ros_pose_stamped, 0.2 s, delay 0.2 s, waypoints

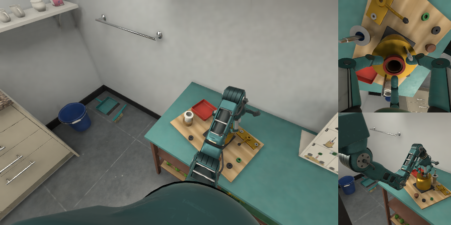R 578 -90 139, 0 0 -100, -87 50 1, 57, tips 0 -37 142, 32 18 142, -32 18 142. Base. Camera 101 27 738, 58 22 -78, 35 -93 0
pose: {position: {x: 0.5779, y: -0.0901, z: 0.1389}, orientation: {x: 0.501, y: -0.865, z: -0.003, w: 0.001}}
gripper: {position: 0.0566}
thumb: {thumb_x: 0.0000, thumb_y: -0.0367, thumb_z: 0.1424}
index: {index_x: 0.0316, index_y: 0.0183, index_z: 0.1421}
middle: {middle_x: -0.0317, middle_y: 0.0183, middle_z: 0.1424}
base: {forward: 0.0000, left: 0.0000, turn_left: 0.000}

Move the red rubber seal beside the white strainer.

pose: {position: {x: 0.5784, y: -0.0903, z: 0.1318}, orientation: {x: 0.499, y: -0.867, z: -0.002, w: 0.000}}
gripper: {position: 0.0510}
thumb: {thumb_x: 0.0000, thumb_y: -0.0325, thumb_z: 0.1387}
index: {index_x: 0.0292, index_y: 0.0169, index_z: 0.1387}
middle: {middle_x: -0.0292, middle_y: 0.0170, middle_z: 0.1390}
